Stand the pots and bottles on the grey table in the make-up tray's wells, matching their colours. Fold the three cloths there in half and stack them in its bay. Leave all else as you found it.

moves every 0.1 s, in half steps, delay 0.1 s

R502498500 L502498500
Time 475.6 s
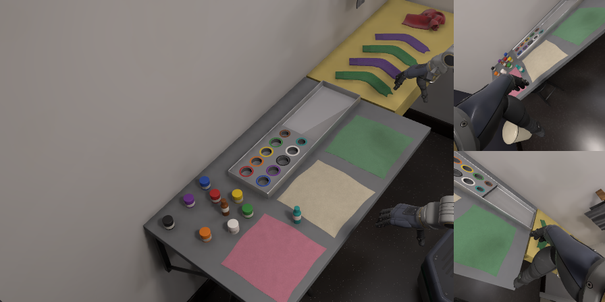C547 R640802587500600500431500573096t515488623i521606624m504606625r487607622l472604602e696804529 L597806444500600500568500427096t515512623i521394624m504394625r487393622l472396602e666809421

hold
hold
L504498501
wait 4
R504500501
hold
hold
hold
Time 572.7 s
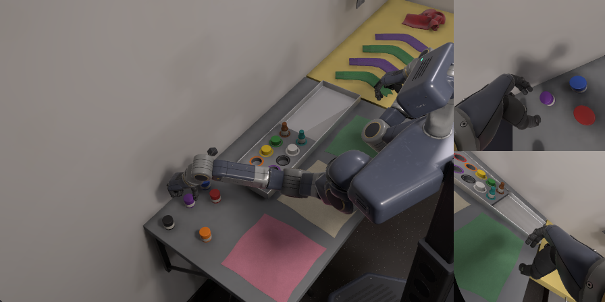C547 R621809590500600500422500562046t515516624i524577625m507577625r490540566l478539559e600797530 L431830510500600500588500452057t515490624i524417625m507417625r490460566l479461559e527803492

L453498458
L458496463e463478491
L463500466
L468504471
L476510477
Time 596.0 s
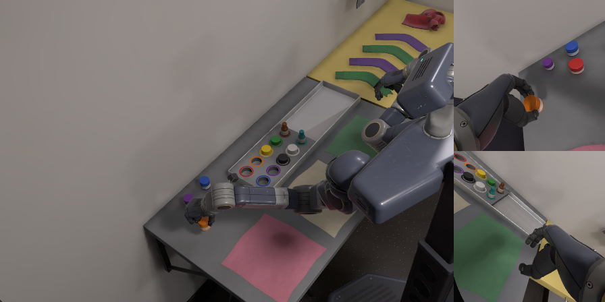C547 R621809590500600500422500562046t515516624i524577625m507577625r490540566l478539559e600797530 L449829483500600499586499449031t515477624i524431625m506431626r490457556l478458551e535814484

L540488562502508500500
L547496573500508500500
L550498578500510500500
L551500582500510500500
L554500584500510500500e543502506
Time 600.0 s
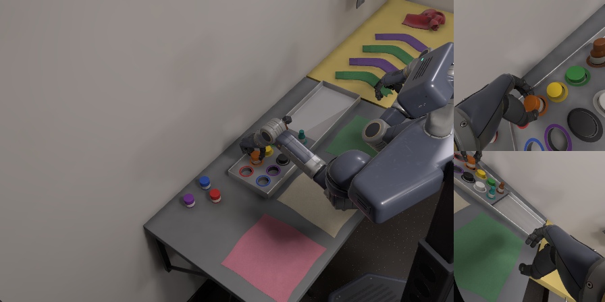C547 R622810590500600500422500562046t515516624i524577625m507577625r490540566l478539559e600797530 L496838560500600500568500427031t515477624i524431625m506431626r490457556l478458551e563815488

L501510498
L501510498
L501512498
L501512498
L502512500
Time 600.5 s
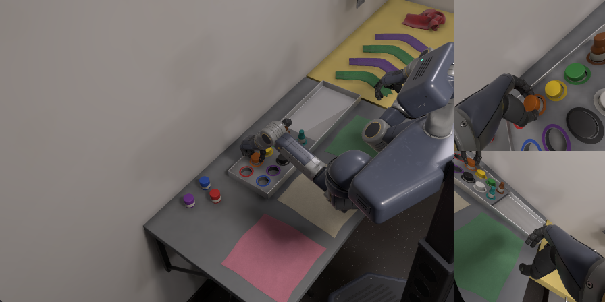C547 R622810590500600500422500562046t515516624i524577625m507577625r490540566l478539559e600797530 L496841560500600500568500427031t515477624i524431625m506431626r490457556l478458551e563816487

L500512500
L500508498
hold
hold
L500502498t500489498i500505499m499506498
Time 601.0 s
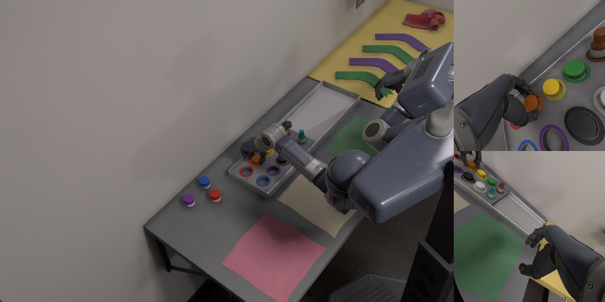C547 R622810590500600500422500562046t515516624i524577625m507577625r490540566l478539559e600797530 L496844560500600500568500427031t515478624i524432625m506431625r490457556l478458551e563816486

Lt500496500i500502500m500502500
Lt500501500i500499500m500499500
Lt500502500i500498500m500498500
Lt500503500i500496500m500496500
Lt500504500i500495500m500495500
Lt500508500i500491500m500490500r500502504l500502504
L501498498t500506500r500501503l500501503
Lr500502507l501502506
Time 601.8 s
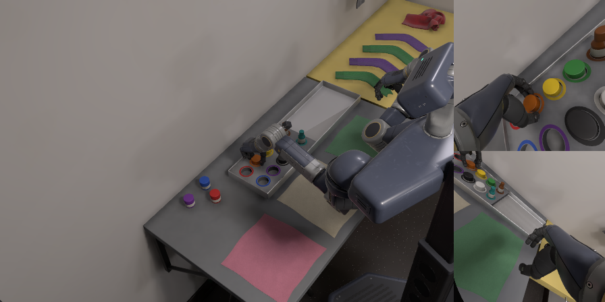C547 R622810590500600500422500562046t515516624i524577625m507577625r490540566l478539559e600797530 L495844560500600500568500427043t515483624i524425625m506425626r490457556l478458551e563816486

Lm500499500r500501504l500500503
Lr500500504l500500503
Lr500500502l500500502
Lr500500502
Lr500500502
Lr500500502l501500501
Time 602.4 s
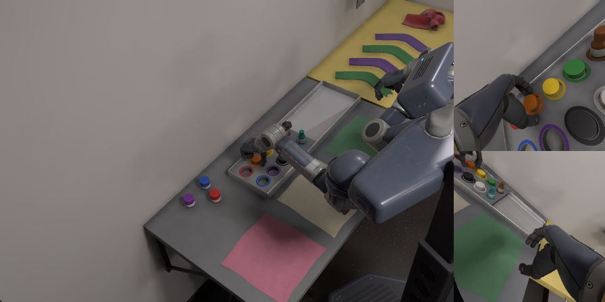C547 R622809590500600500422500562046t515516624i524577625m507577625r490540566l478539559e600797530 L496844560500600500568500427052t515487624i524420625m506420626r490459564l478460558e563816486

Lr500501501
L501490498r500501501
L502480500l500501501
L502476500
L500474498
L497468497
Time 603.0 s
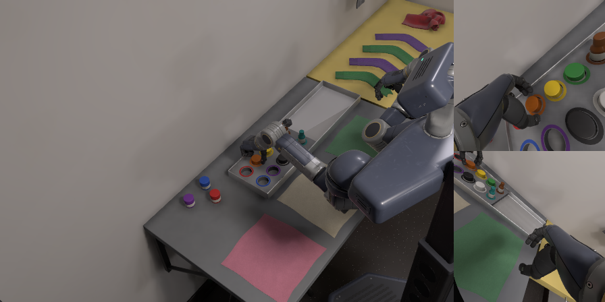C547 R622810590500600500422500562046t515516624i524577625m507577625r490540566l478539559e600797530 L496841560500600500568500427052t515487624i524420625m506420626r490460566l479461559e563816487

L495462495t500502500i500496500m500497500
L485460487500498500500
L472462478t500502500e489482523
L455474468500496500500
L440488459500494500500
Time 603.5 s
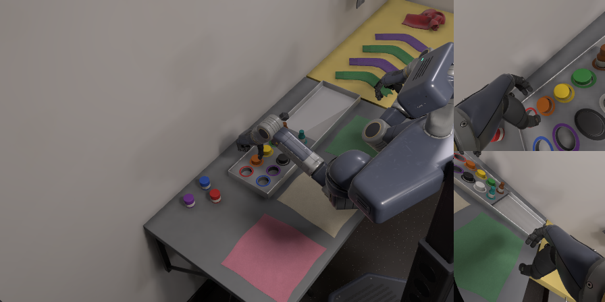C547 R622810590500600500422500562046t515516624i524577625m507577625r490540566l478539559e600797530 L492831558500600500569500427057t515489624i524417625m506417626r490460566l479461560e562812491

L430496451500492500500
L425498448500492500500
L421498445500492500500
L418500444500490500500
L418500442500490500500e453484511
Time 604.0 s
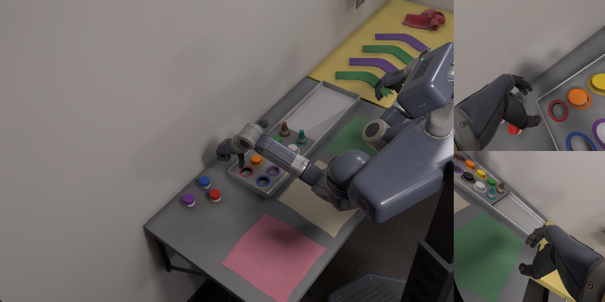C547 R622809590500600500422500562046t515516624i524577625m507577625r490540566l478539559e600797530 L473830545500600500574500432057t515489624i524417625m506417626r490460566l479461560e552811493

L418498442500490500500e451480512
L421498445500490500500
L424498449500492502500
L428498452500492502500
L436498456500492502500
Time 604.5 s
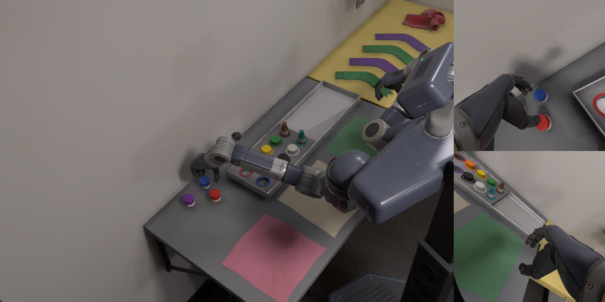C547 R622809590500600500422500562046t515516624i524577625m507577625r490540566l478539559e600797530 L450830530500600499579499439057t515489624i524417625m506417626r490460566l479461560e538806495

L445500460
L455504466500498500500
L465510474
L474516480
L485522487
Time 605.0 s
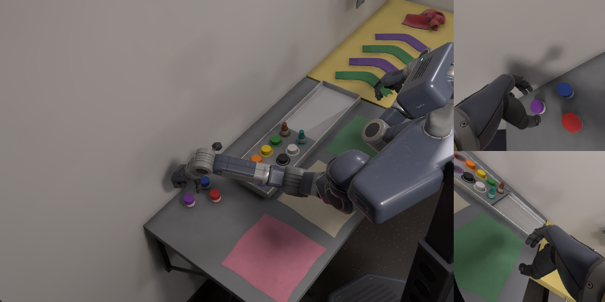C547 R621809590500600500422500562046t515516624i524577625m507577625r490540566l478539559e600797530 L435831520501600499582499442057t515489624i524417625m506417626r490460566l479461560e527803493

L494522493
L499518496
L501514498
L504508499
hold
